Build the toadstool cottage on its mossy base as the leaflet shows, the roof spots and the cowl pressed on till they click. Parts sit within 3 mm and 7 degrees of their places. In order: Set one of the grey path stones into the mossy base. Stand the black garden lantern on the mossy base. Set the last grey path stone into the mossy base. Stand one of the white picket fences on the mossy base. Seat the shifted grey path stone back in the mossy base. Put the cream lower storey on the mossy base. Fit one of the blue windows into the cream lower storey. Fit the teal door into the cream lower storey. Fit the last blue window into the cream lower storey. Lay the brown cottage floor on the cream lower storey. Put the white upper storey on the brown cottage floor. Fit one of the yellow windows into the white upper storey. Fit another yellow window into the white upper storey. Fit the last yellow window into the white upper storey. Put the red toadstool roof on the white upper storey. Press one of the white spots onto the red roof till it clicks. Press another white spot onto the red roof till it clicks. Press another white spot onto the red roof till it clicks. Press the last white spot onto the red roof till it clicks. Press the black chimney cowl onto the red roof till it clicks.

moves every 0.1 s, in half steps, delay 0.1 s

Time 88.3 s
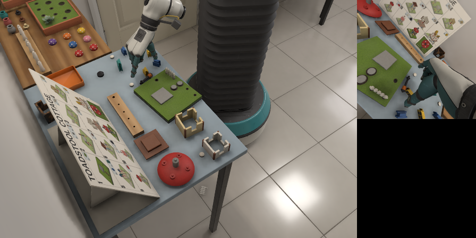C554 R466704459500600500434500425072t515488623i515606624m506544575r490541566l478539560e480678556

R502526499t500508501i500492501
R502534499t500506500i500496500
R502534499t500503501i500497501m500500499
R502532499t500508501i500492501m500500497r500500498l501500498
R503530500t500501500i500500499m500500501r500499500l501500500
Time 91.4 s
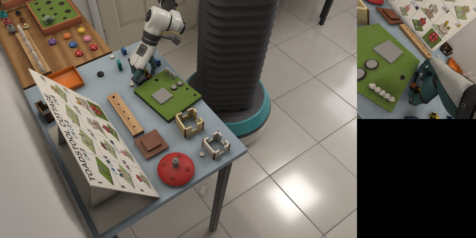C554 R465719458500600500434500425037t515510616i516579610m506544574r490540566l479539560e487681557

Rt500504493i500496499
Rt501504495i501495500
Rt501504497i501495500
Rt501505499i501495500
Rt500505500i500495500
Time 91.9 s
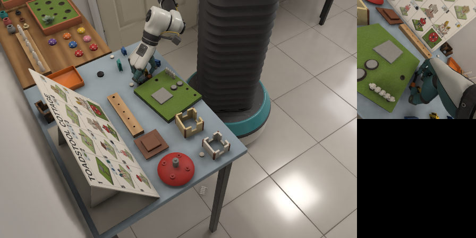C554 R466719458500600500434500425025t516517606i517571608m506544574r490540566l479539560e487681557

Rt500504500i500495500
Rt500503500i500495500
Rt501503500i501495500
Rt501504500i501495500
Rt501504500i501495500
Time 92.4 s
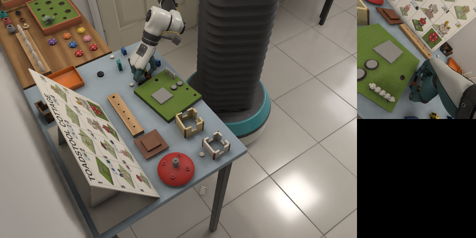C554 R466719458500600500434500425015t517523607i518564608m506543574r490540566l479539560e487681557

Rt500504500i500495500
Rt500504500i500495500
Rt500504500i500495500
Rt501504500i501495500
Rt501505500i501495500
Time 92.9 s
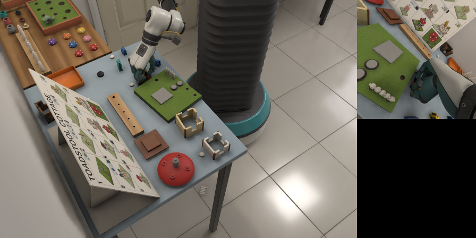C554 R466719458500600500434500425006t517529607i518557608m506543574r490540566l479539560e487681557

Rt500505500i500495500
Rt500504500i500497500
Rt500504500
Rt500504499
Rt500504499
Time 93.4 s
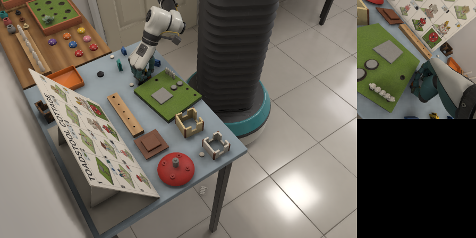C554 R466719458500600500434500425000t518537607i519551608m506543574r490540566l479539560e487681557

Rt500505500
hold
Rt500501499i500498499
Rt500502498i501496498m500500498r500500498l500500498
Rm500500497r500500497
Rm500500497r500500497l501500497
Rm500500497r500500497l501501498
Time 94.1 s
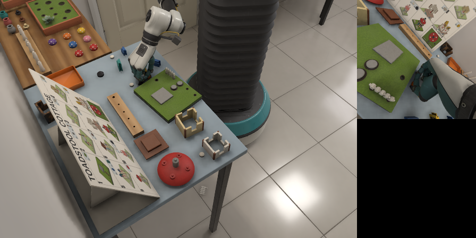C554 R466719458500600500434500425000t517540606i519551608m506543572r490540564l478539558e487681557

Rm500500497r500501498
Rr500501498l500501499
hold
R501496502i500498498l500500499
R501486502t500502498
R503474500502500499500
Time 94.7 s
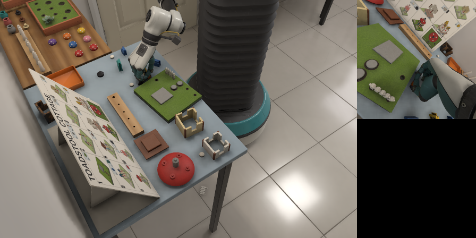C554 R465719458500600500434500425000t517540606i519551608m506544568r490541561l479540555e487681557

R502458499t500501499
R502452499
R502464499i501499499
R503482500
hold
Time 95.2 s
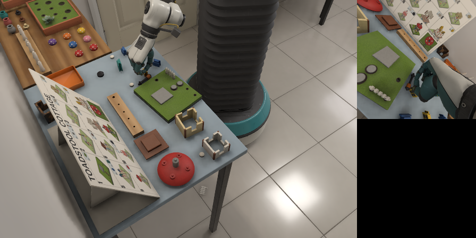C554 R466711458501600500434501425000t517539606i520551607m506543568r490541561l479540555e483680556

hold
Ri500498499
Rt501501501i500500502
Rt501493509i498511512m500500501
Rt500475518i496532519m500500503r500500501l500500501
Rt499457516i495547513m500500505r500499503l500500502
Rt497460507i497539502r500499505
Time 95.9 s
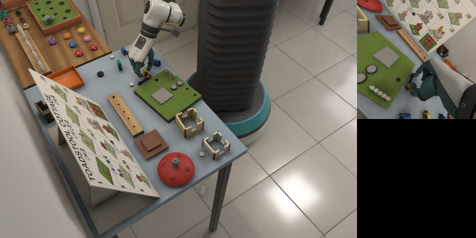C554 R466711458501600500434501425021t518523621i517575626m506543571r490541561l478540555e483680556

Rt499476500m500500503l500500502
Rt498489498i500507498l500500502
Rt499495498
Rt499498499
Rt500499500
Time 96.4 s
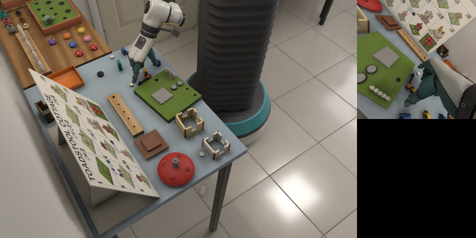C554 R466711458501600500434501425071t515488623i515604624m506543574r490540566l478540558e483680556

R502500499t500509502i500488502l501499501
R499504496500502503500i500488502
R496508495500504503500i500496500
R496510495498504501500
R497514497500504500500
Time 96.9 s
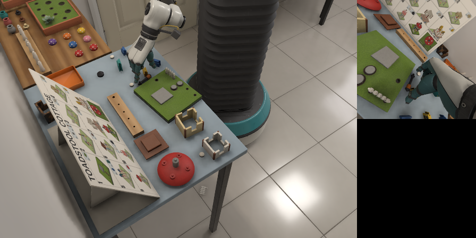C554 R465713458500600500433500426056t515496625i515591627m506543574r490540566l479539559e484680555

R499518498t500498499i500505498
R502520499t500494499i500505498
R502518499
R503516500t500502500i500507498
R501514502t500509501i500502499m500500498r500500498l500500499
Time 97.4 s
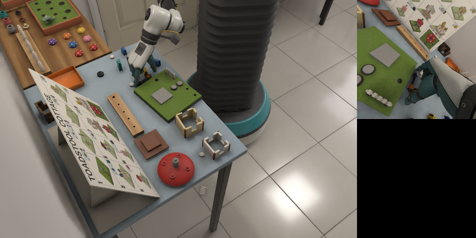C554 R464717457500600500432500426061t515492624i515593627m506543574r490540566l479539559e486681555

R501510502t500504500i500504498m500501500r500501500l500500501
Rt500502499i500504498m500500501l500500501
R503500500t500501499i500505498m500500501r500500501
hold
Ri500504498
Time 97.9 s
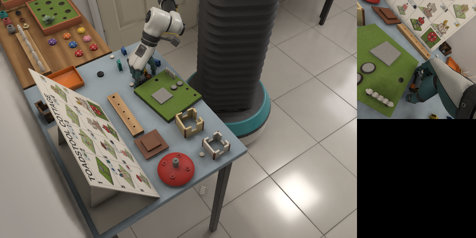C554 R464719457500600500432500426054t515500624i515593627m506544575r490540566l479539560e487681555

Rt500501500i500506498
Rt500505501i500504499m500500499r500500499l500500499
Rt500510501i500499500m500500497r500500497l501500497
Rm500500497
Rt500507500i500499500m500500497r500500497l501500497
Rt500508500i500497501m500500497r500500497l501500497
Ri500497500m500500497r500500497
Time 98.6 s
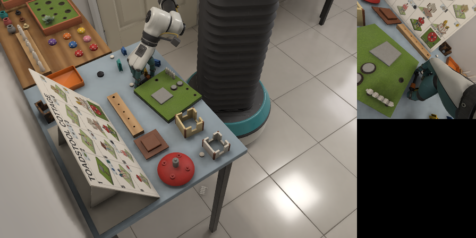C554 R465719457500600500432500426044t515508625i515590628m506544571r490540563l479539557e487681555

Rt500507499i500496500m500500497r500500497l500500498
Ri501494500m500500497r500500497l500500498
Rt501505499i501491500m500500497l500500498
Rt501506500i501490500m500500497r500501498l500501498
Rt500507500m500500497
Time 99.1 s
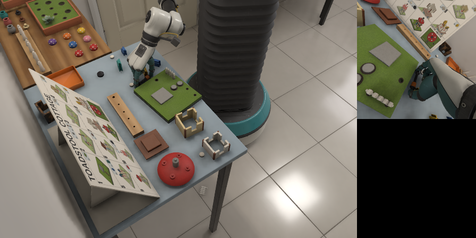C554 R464719457499600500432499426039t515513624i515591627m506544566r491540559l479539553e487681555

Ri500490500m500501498
Rr499501499l500501499
Rt500508499m500501499
Ri501490500r499501499l500501499
Rr500501499
hold
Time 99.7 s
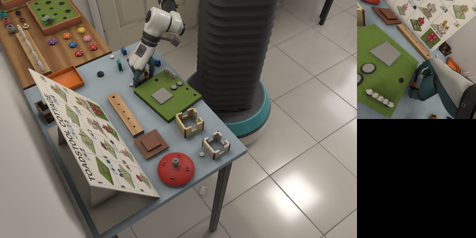C554 R464719457499600500432499426039t515513624i515590626m506545563r490541557l478541551e487682555

R501498502t501509499i501489500r500502499
R503494500
R504486499
R505476496
R505466496
R505460496
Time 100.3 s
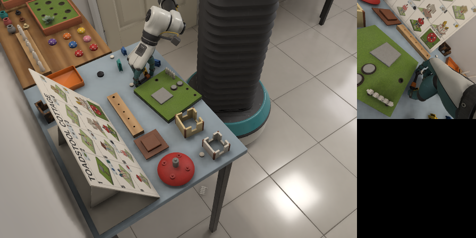C554 R465717457500600500432500427039t515513624i516588626m506545563r490543556l478541551e487681555

R505456496500498500500
R499454496500492500500
R492458496500482500500
R485472494502472499500
R481486493500466497500
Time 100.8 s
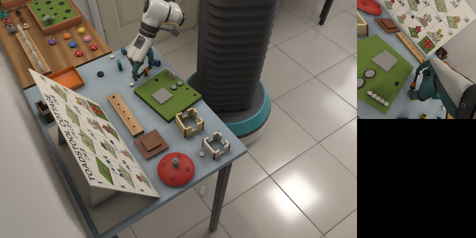C554 R464708456500600500436500423039t515513624i516588626m506545563r490543556l478541551e481679554

R479494494499464498500
R478496495500462500500
R479496494500462500500
R479498494500462500500
R479498494499462498500
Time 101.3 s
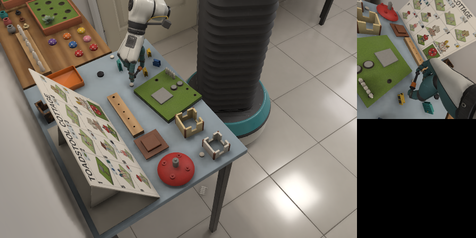C554 R459706454500600501462501408039t515513624i516588626m506545563r490543556l478541551e465668557

R479498494499462498500
R478496492499462498500
R481498493500462500500
R480496491498462501500
R481496493498462501500
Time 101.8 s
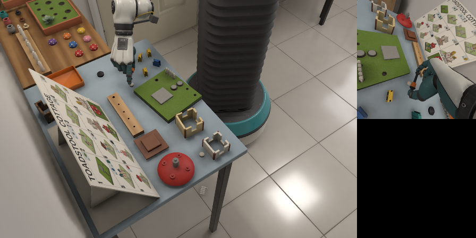C554 R454707453500600501493501400039t515513624i516588626m506545563r490543556l478541551e453656557

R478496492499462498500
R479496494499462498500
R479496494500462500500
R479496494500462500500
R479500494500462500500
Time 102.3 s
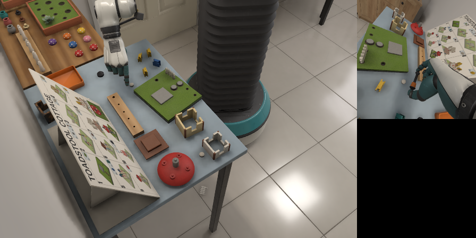C554 R448707451500600500525500403039t515513624i516588626m506545563r490543556l478541551e448649553

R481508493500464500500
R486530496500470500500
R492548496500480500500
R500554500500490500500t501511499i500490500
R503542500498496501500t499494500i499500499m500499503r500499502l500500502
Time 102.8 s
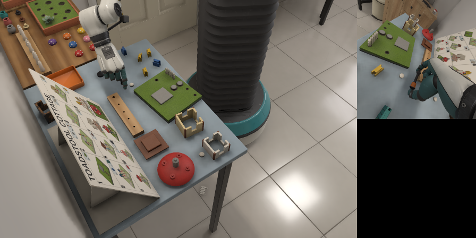C554 R443712450501600501549500413032t516517624i516583626m506545563r490543556l478541551e452653545

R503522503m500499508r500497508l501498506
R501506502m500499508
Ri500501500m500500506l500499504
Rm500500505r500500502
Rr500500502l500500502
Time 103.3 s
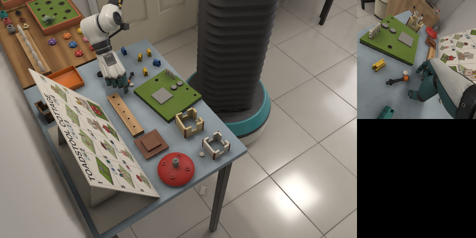C554 R443718449500600500550500414036t515512624i515583625m506544570r490540563l479539556e455656543

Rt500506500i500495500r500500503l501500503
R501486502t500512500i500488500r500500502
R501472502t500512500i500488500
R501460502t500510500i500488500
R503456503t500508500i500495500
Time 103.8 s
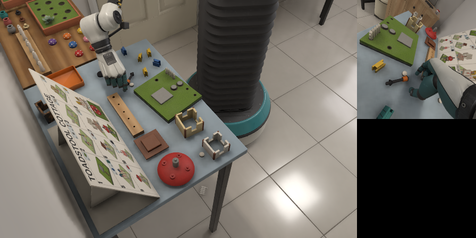C554 R443716449500600500550500414022t515521624i515573625m506544574r490540566l479539560e454655544

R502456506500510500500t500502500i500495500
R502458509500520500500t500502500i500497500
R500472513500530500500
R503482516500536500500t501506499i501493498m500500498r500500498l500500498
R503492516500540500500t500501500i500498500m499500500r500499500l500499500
